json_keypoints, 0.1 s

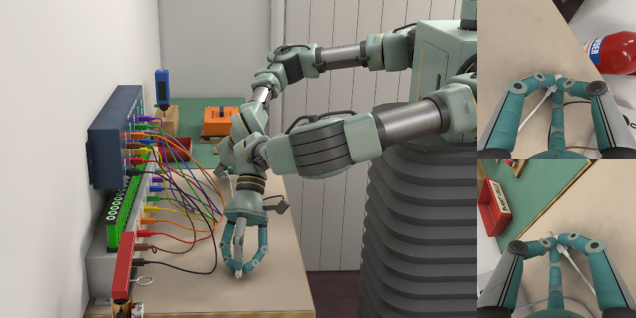R 553 -262 27, 23 -63 -74, -26 69 -67, 5, tips 0 -7 143, 12 4 145, -11 4 145. L 527 227 27, 16 65 -74, 18 72 67, 6, tips 0 8 143, 12 -4 145, -11 -4 145. Base. Camera 549 1194 635, -2 -93 -37, -100 2 0
{"right": {"points": [524.8, -186.2, 116.4, 556.1, -270.2, 35.7, 549.6, -253.0, 19.1], "thumb": [0.0, -6.8, 143.4], "index": [11.7, 4.0, 145.3], "middle": [-11.4, 3.8, 145.2]}, "left": {"points": [507.7, 149.6, 116.3, 529.4, 236.6, 35.5, 524.7, 218.1, 18.4], "thumb": [0.0, 8.0, 142.9], "index": [11.9, -3.8, 144.8], "middle": [-11.3, -3.6, 144.8]}, "base": [0.0, 0.0, 0.000]}

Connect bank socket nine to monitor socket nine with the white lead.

{"right": {"points": [524.3, -181.4, 123.9, 555.0, -263.7, 41.6, 549.8, -249.8, 28.2], "thumb": [0.0, -4.7, 142.1], "index": [-1.3, 1.0, 138.3], "middle": [1.5, 0.8, 138.0]}, "left": {"points": [507.1, 145.5, 123.6, 528.2, 230.5, 41.0, 524.5, 216.1, 27.6], "thumb": [0.0, 6.0, 141.6], "index": [-0.2, -1.8, 138.8], "middle": [0.6, -0.6, 139.3]}}
